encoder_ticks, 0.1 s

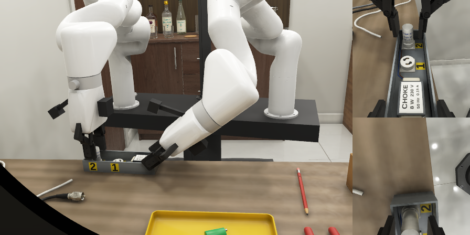R joints 37 53 -30 61 24 72 99, 697 -92 861, 0 0 -100, -100 -2 0, 40. L joints 42 49 -42 91 93 73 -122, 672 56 838, 10 -78 -62, -99 -12 0, 60. Camera 1359 349 1203, -89 -30 -34, -30 95 -5
2465,2651,1712,2738,2326,2868,3170,40,2524,2610,1568,3082,3109,2882,661,60

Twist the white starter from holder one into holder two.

2463,2624,1707,2711,2315,2915,3178,40,2516,2604,1566,3094,3104,2888,651,40
